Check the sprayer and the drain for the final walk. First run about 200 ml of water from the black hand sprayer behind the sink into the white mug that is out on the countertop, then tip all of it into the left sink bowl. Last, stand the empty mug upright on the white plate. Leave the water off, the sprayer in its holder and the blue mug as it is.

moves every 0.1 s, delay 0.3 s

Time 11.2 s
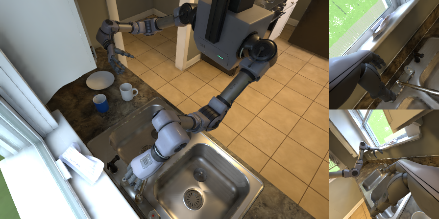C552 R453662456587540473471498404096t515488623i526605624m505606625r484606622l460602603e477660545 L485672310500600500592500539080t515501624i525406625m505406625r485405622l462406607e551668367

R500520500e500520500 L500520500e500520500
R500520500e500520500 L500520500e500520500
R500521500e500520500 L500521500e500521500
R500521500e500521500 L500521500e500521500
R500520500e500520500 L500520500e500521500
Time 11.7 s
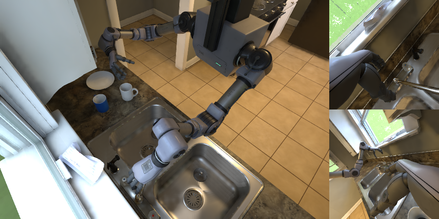C552 R453673456587540473471498404096t515488623i526605624m505606625r484606622l460602603e477671545 L485683310500600500592500539080t515501624i525406625m505406625r485405622l462406607e551679367

R500520500e500521500 L500520500e500521500
R500520500e500520500 L500520500e500521500
R500519500e500520500 L500519500e500520500
R500517500e499519501 L500517500e499519499
R500514500e499517501 L500514500e498517499
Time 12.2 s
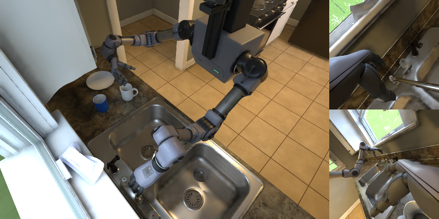C552 R453684456587540473471498404096t515488623i526605624m505606625r484606622l460602603e477682545 L485694310500600500592500539080t515501624i525406625m505406625r485405622l462406607e551691367

R500510500e499512500 L500510500e499512499
R500506500e500507500 L500506500e500507500
R500503500 L500503500
hold
hold
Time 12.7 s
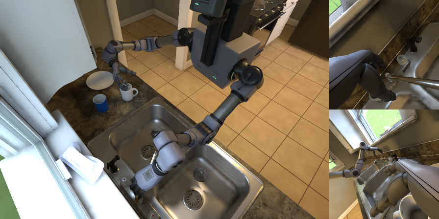C552 R453693456587540473471498404096t515488623i526605624m505606625r484606622l460602603e477692545 L485702310500600500592500539080t515501624i525406625m505406625r485405622l462406607e551700367

R493504503500501500500
R486508506500502500500
R478511511501503500500
R472515514501504501500
R466518516501505501500
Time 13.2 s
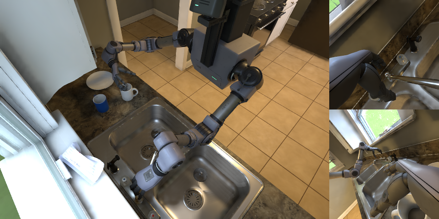C552 R451694457587540472470498405096t515488623i526605624m505606625r484606622l460602603e477692545 L485703310500600500592500539080t515501624i525406625m505406625r485405622l462406607e551700367

R463519517501505500500
R466517515501505500500
R471515514501504501500
R479511510501503501500
R486508507
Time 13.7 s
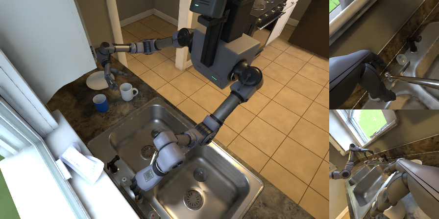C552 R434703465584541465462499407096t515488623i526605624m505606625r484606622l460602603e475694541 L485703310500600500592500539080t515501624i525406625m505406625r485405622l462406607e551700367

R493504503
hold
hold
hold
R506507498
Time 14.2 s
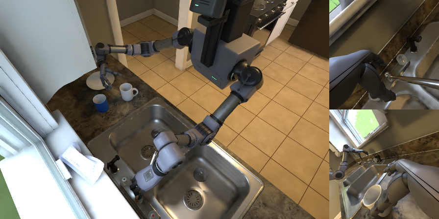C552 R425707468583542462459500409096t515488623i526605624m505606625r484606622l460602603e471694535 L485703310500600500592500539080t515501624i525406625m505406625r485405622l462406607e551700367

R511513496
R516517494
R517519493
R517517493
R516514493
R516513493
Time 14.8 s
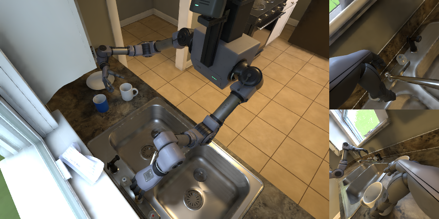C552 R429711467583542462459500409096t515488623i526605624m505606625r484606622l460602603e474696537 L485703310500600500592500539080t515501624i525406625m505406625r485405622l462406607e551700367

R515512493
R513510494
R511508495
R507504497
hold
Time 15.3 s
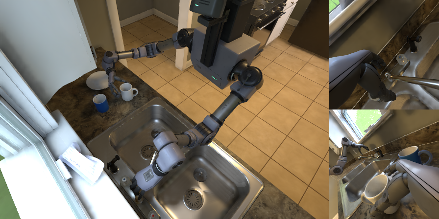C552 R438719463583542462459500409096t515488623i526605624m505606625r484606622l460602603e480700541 L485703310500600500592500539080t515501624i525406625m505406625r485405622l462406607e551700367

hold
R499500500t500502501i500499501m500498500r500498500l500499501
Rt500505501i500495501m500495500r500495500l501497502
Rt500504501m500495500
Rt500504501i500497500m500495500r500495500
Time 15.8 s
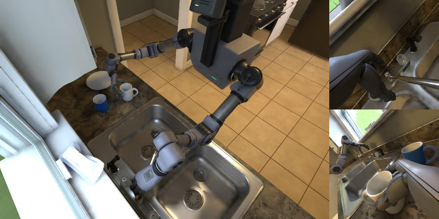C552 R442722462583542462459500409096t515488623i526605624m505606625r484606622l460602603e482701542 L485703310500600500592500539080t515501624i525406625m505406625r485405622l462406607e551700367

Rt500506500i500501499m500495500r500495500l501496502
Ri501507498m500495500r500495500l501496502
Rt500504500m500495500r500495500l501496502
Rt500505500m500495500r500495500l501496502
Rt500506500m500495500r500495500l501496502
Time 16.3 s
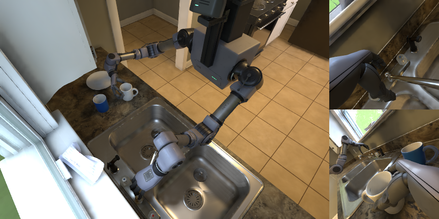C552 R441722461583542462459500409086t515496625i525596627m505598625r485598622l461597606e482701542 L485703310500600500592500539080t515501624i525406625m505406625r485405622l462406607e551700367

Rt500501500m500495500r500495500l501496501
Rm500495500r500495500l501496501
Rt500498500m500495500r500495500l501496501
Rt500510501i500497501m500498500r500502500l499504499
Rt501529499i499487503m500495500
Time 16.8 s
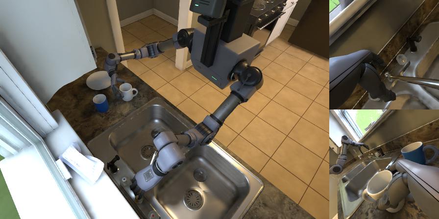C552 R441722462583542462459500409082t515500624i526603625m505591625r485591622l463588609e482701542 L485703310500600500592500539080t515501624i525406625m505406625r485405622l462406607e551700367

Rt502546493i498478504m500490499
Rt503546491i499478503m500484498r500499500l499503499
Ri499479502m500482497r500496500
Ri499479502r501491500
Rt504545490i499482502r501491500
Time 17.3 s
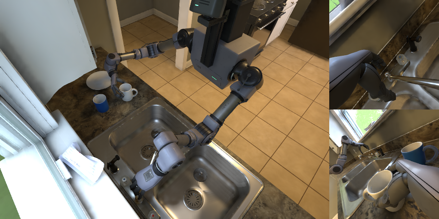C552 R441722462583542462459500409074t515506625i525598627m505591625r485592622l463590609e482701542 L485703310500600500592500539080t515501624i525406625m505406625r485405622l462406607e551700367

Ri499485502r500493500
L500500500
R501499500
R501493500i499482502m500483498r500495500
R500486499500501500500
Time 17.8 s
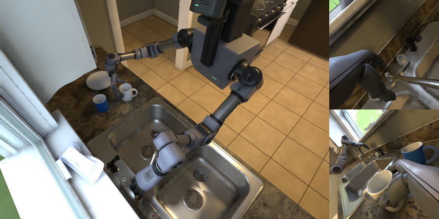C552 R441722461583542462459500409073t515505625i525595627m505591625r485590622l463591608e482701542 L485703310500600500592500539080t515501624i525406625m505406625r485405622l462406607e551700367

R500480495500502500500
R502478488500504500500i499484502r500494500
R506484478500507500500
R509492469500509500500
R509496466499510500500
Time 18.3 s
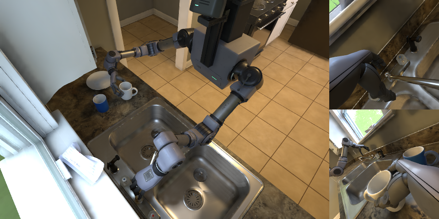C552 R442717461582542461457500410072t514505625i525594627m505591625r485591621l463591608e481699544 L485703310500600500592500539080t515501624i525406625m505406625r485405622l462406607e551700367

R508497468499510500500
R506498476500507500500
R504499484500505500500
R502499492
hold
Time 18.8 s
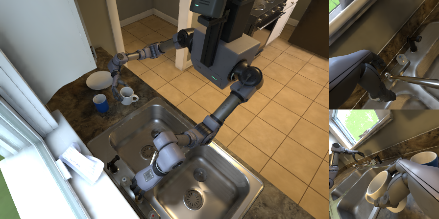C552 R446712443574542448443500418072t514506625i525595627m505591625r485591621l463591608e484703543 L485703310500600500592500539080t515501624i525406625m505406625r485405622l462406607e551700367

Rt506545490i499484501
hold
R500500499
R502503496
R504507494
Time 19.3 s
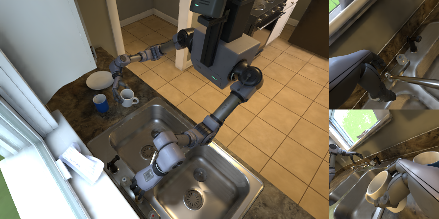C552 R447712440573542446440500420072t515506625i525594627m505591625r485591621l463591608e486706541 L485703310500600500592500539080t515501624i525406625m505406625r485405622l462406607e551700367

R504511495
R503514497t504544490i500486502m500481498r500493501
R501514499
R500511500
R499507500i500485502r500491500
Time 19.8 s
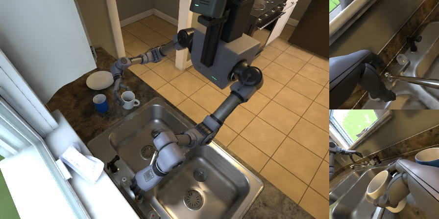C552 R448716438573542446440500420071t516506625i525594627m505592625r485591621l463591608e487709539 L485703310500600500592500539080t515501624i525406625m505406625r485405622l462406607e551700367

hold
Ri500484502r500492500
Ri500484502r500492500
Ri500484502r500492500
R500501500t503544491i500484502r500492500
R500503500i500484502r500492500
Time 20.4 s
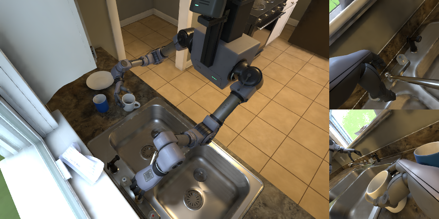C552 R448720438573542446440500420072t516506625i525595627m505591625r485590622l463591608e489712537 L485703310500600500592500539080t515501624i525406625m505406625r485405622l462406607e551700367

R500505500i500484502r500492500
R501499500t501544490i500484502r500493500
Ri500484502r500495500
Ri500485502r500494500
Ri500485502r500492500
Ri500485502r500492500
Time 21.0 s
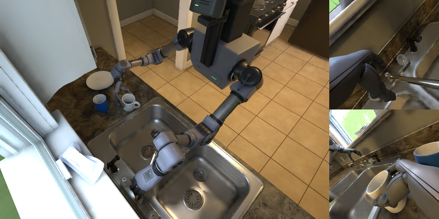C552 R448720438573542446440500420072t516506625i525595627m505591625r485590622l463591608e489712537 L485703310500600500592500539080t515501624i525406625m505406625r485405622l462406607e551700367

R500500500i500485502r500492500
Rt501523498i500492501m500491499r500496500
Rt499500500i500499500m500499500r500500501
Rt500499500i500501500m500501500r500501500
Rr500501500l500501500
Rt501501500i500501500m500501500r500501500l500502499
Rt501501500i500501500m500502500r500502500
Rt501497500m500505500r500505500l499505498
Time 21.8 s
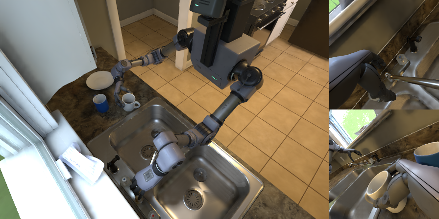C552 R448720438573542446440500420076t515503625i525596627m505592625r485591622l463591608e489712537 L485703310500600500592500539080t515501624i525406625m505406625r485405622l462406607e551700367

Rt500492500i500505499m500508500r499508500l499507497
Rt500486499i501507498m500510500r499510500l498509496
Rt500490499m500506500r499506500
Rt500496500i500504499m500502500
Rm500499500
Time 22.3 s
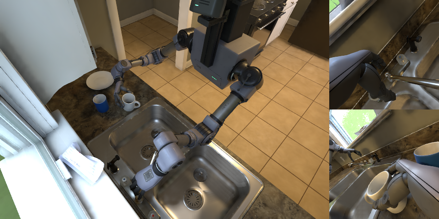C552 R448720438573542446440500420084t516499625i525599627m505597626r485597622l462594607e489712537 L485703310500600500592500539080t515501624i525406625m505406625r485405622l462406607e551700367

R497498502t500499500m500503500r500503499l499503499
R492494506t500498500r500504499
R486489510
R483486513t500499500r500501500
R482484513
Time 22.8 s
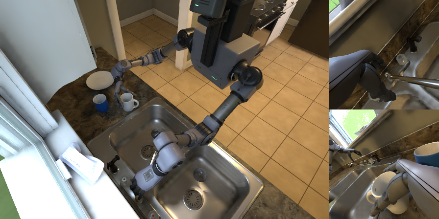C552 R448720439573542446440500420096t515489623i526605625m505603626r484603622l461600604e489711537 L485703310500600500592500539080t515501624i525406625m505406625r485405622l462406607e551700367

R481481514
R484476507t500506502i500496501m500497500r500496500l501497502
R491471495500501501500t500510502i499493501m500493500r501492500l501494503
R501471479499502502500t500512501i499491500m500490500r501490500l502492504
R511475465499502503500t500511500i499494499m500489500r501489500l502491504
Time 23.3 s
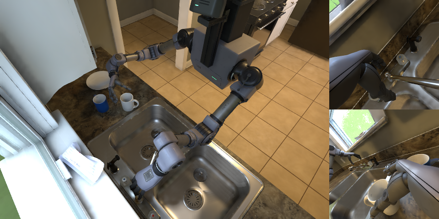C552 R439712445573542446440500420096t515488623i526605625m505606626r484606621l461600604e483703541 L485703310500600500592500539080t515501624i525406625m505406625r485405622l462406607e551700367

R515479457499502503500t500509499m500489500r501490500l501497501
R514480453499502503500t500502500i500496499m500496500r500495500l501497501
R510482452499502503500t500503500m500496500r500496500l500498501
R507483450499503503500i500496500m500497500
R504486449499503503500t500505500i500499500m500499500
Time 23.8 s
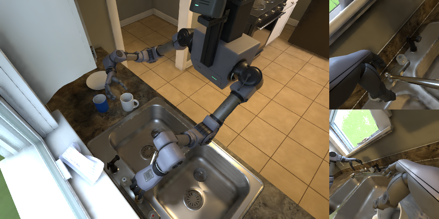C552 R440698432569545443438497421074t515504625i525592626m505592626r485592621l463590609e480707530 L485703310500600500592500539080t515501624i525406625m505406625r485405622l462406607e551700367

R501490449499502503500t500515499i500494500m500497499
R499494455500502503500t500502500i500499500m500499500
R498497463500502503500t500496500m500499500
R496500467
R495503465499502502500
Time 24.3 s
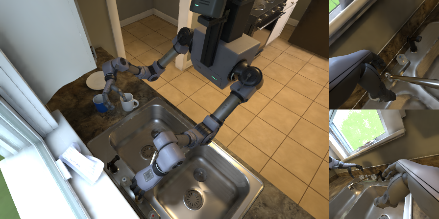C552 R443690408565547440435492424066t515508625i524588626m505589626r486588621l463588610e482716494 L485703310500600500592500539080t515501624i525406625m505406625r485405622l462406607e551700367

R493506460499503503500
R491510455499503503500
R490514453499503503500 L496500500
R489518453499503504500 L487500501
R489522456499503504500 L477501501
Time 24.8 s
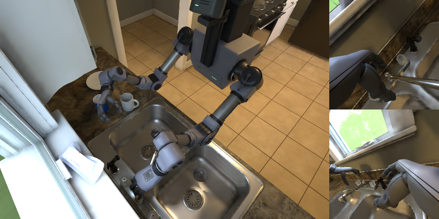C552 R440690385561549437433489426066t515507625i524587626m505587625r486588621l463588609e487713470 L485703310500600500592500539080t515501624i525406625m505406625r485405622l462406607e551700367

R489527457499504503500 L468501502
R490529461498504503500 L465504503
R491529465498503503500 L468507504
R493524474499503503500 L477510505
R495518482 L484511505
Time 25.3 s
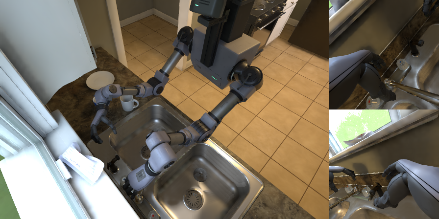C552 R435699362556551435431484429066t515507625i524587626m505587625r486588621l463588609e489704453 L478703310500600500592500539080t515501624i525406625m505406625r485405622l462406607e545696369

R496511490500502501500 L492509503
L497505502
hold
L500500500
hold
